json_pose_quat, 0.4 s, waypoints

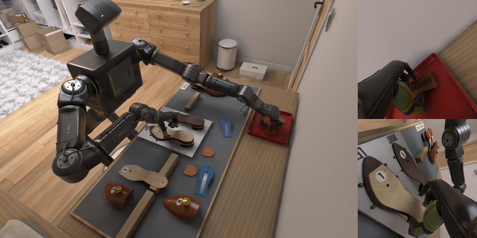R 398 -64 74, 46 0 -89, -1 100 0, 37, tips 15 11 113, 15 83 114, 6 43 74, -10 40 66, -21 39 60. L 795 217 20, 30 13 -94, -95 0 -30, 22, tips 16 -21 107, 17 -71 108, 6 -45 63, -10 -43 55, -22 -42 50. Base. Camera 758 -614 775, -37 62 -69, 88 47 -5
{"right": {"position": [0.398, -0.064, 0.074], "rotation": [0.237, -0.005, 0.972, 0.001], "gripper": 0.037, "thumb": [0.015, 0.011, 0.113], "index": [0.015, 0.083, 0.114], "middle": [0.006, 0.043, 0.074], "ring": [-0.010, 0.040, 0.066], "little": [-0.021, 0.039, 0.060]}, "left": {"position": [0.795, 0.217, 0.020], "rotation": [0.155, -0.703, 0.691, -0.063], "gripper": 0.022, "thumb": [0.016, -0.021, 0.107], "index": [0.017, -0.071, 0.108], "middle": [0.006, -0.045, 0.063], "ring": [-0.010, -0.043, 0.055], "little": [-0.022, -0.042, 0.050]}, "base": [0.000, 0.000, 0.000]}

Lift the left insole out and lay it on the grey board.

{"right": {"position": [0.398, -0.063, 0.074], "thumb": [0.015, 0.011, 0.114], "index": [0.016, 0.082, 0.114]}, "left": {"position": [0.795, 0.217, 0.018], "rotation": [0.155, -0.703, 0.692, -0.063], "gripper": 0.007, "thumb": [0.017, -0.029, 0.104], "index": [0.019, -0.062, 0.104], "middle": [0.006, -0.044, 0.063], "ring": [-0.010, -0.043, 0.056], "little": [-0.021, -0.042, 0.051]}}
